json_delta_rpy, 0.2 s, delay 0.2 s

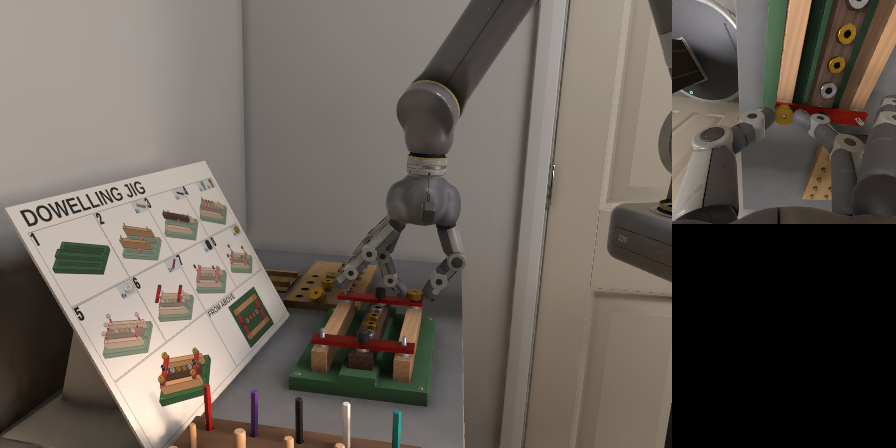R 445 -135 947, 3 -1 -100, 95 -32 4, 21, tips 0 -23 176, 30 117 164, 0 21 178, -30 111 167. Base. Camera 743 673 1243, -20 -95 -23, -98 20 2

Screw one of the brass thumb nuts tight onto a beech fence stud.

{"arm": {"position": {"x": -0.1, "y": 0.3, "z": 0.1}, "rotation": {"roll": 1.0, "pitch": -0.1, "yaw": -24.1}, "grip": 0.04}}
